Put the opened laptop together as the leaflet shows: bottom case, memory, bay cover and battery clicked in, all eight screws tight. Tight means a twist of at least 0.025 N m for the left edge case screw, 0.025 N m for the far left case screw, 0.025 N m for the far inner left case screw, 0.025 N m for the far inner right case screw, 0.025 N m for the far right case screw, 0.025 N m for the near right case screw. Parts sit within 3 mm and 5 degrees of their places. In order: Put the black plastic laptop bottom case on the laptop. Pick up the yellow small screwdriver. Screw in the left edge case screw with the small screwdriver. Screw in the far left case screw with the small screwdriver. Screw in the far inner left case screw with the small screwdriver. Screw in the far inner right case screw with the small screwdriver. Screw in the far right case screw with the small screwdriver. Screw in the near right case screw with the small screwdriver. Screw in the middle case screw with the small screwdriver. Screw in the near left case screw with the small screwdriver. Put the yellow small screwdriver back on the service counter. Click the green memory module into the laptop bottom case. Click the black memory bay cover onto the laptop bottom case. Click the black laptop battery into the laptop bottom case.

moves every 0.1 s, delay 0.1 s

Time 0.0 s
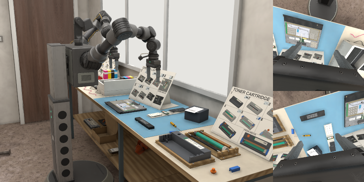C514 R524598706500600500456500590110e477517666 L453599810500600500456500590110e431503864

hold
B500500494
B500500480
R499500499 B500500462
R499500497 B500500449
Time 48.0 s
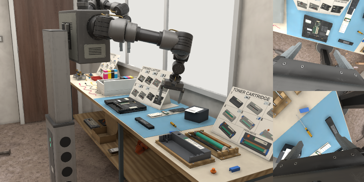C514 R547624674482598511402483491110e552532609 L476562778500600500548500412110e425475807

R519492508495488488500e502477531
R517492506495490490500e500478524
R515492504496492492500e500484520
R511493503497494494500e499488513
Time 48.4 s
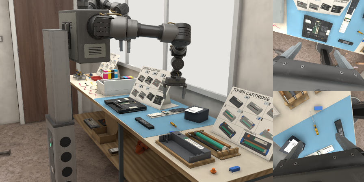C514 R555621677496600502403496475110e553523622 L476562778500600500548500412110e425475807

R506497501
R502498501
hold
hold
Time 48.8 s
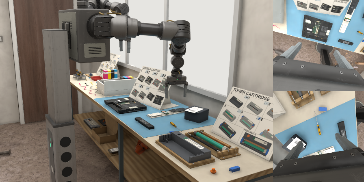C514 R557620678499600500404500472110e553520625 L476562778500600500548500412110e425474807

hold
R500504500500500499460
R500509500500500499460
R500518499500500500460
R500526499500500500460
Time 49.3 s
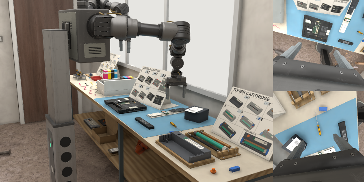C514 R557622678500600500404500472090e553521625 L476562778500600500548500412110e425474807

R500536499500500500460
R500542500499500500465
R500546500
R500548500e491530512
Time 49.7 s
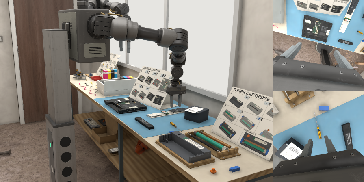C514 R557637678500600499404500472034e551530628 L476562778500600500548500412110e425474807

R500544500
R501537499
R500529499501500499500
R500522499
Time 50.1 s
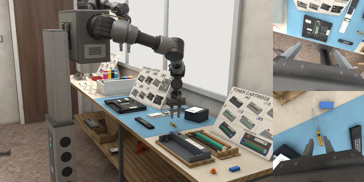C514 R558654677500600499404499472034e547542633 L476562778500600500548500412110e425475807

R500515500
R500508500
R500503500
hold
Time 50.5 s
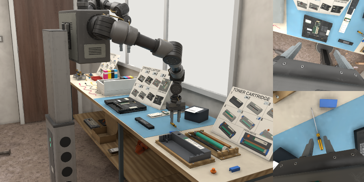C514 R557659677500600500404500471034e545547634 L476562778500600500548500412110e425475807

R500500500
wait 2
R500508500
R500516500
R500519499
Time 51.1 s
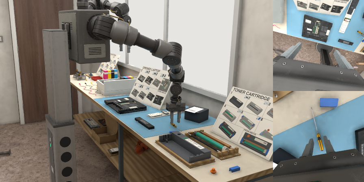C514 R558661677500600500404500472034e544548635 L476562778500600500548500412110e425475807

R500516500
R500510499
hold
R500500500
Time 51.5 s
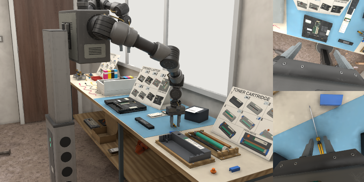C514 R558667677500600500404500472034e542553637 L476562778500600500548500412110e425475807

R500500500500500500466
hold
hold
hold
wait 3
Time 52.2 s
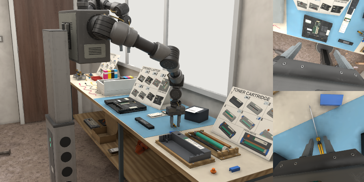C514 R558667677500600500404500472034e541553637 L476562778500600500548500412110e425475807

hold
hold
hold
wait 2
R500485500 L507499489495500497460
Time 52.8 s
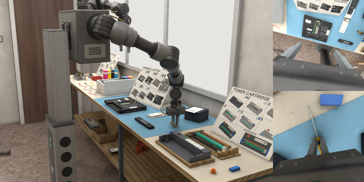C514 R558667677500600500404500472013e541553637 L476562778500600500548500412110e425475807

R499470501e513476491 L514498476490500495460
R497455503501500500500e517465486 L521498463485500492460
R492448506502499501500e517462485 L526497455481500490460
R485447513507498503500e515466479 L529496451479500488460
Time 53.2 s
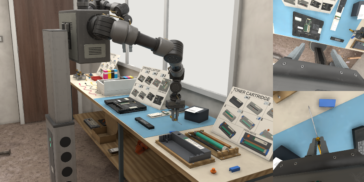C514 R557654678501600501404501472013e546545633 L483561767508599485547483414082e425477808

R477448521512497505500e513470475 L530496449478500488460
R472451525514496506500 L530495449478500488472
R470452527515496506500 L530495450478500488500
R470453527514496506500 L527494456480500489500
